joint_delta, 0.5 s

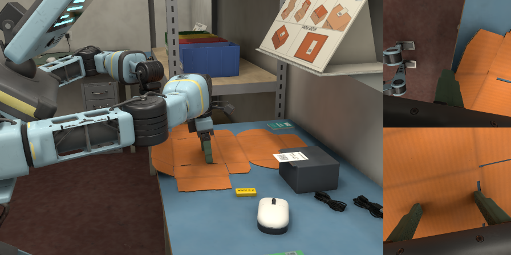R joints 127 -5 -90 52 -95 89 -112, 630 43 16, 10 -2 -99, -19 -98 0, 89. L joints 137 48 -99 109 -80 90 -40, 489 231 35, -6 1 -100, 98 -18 -6, 0. Torso joints 270. Base. Camera 291 -1000 474, 26 91 -32, 96 -28 -3

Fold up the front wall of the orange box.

R491499498497499491495499 L514413515332523529422500 T501 B500500500
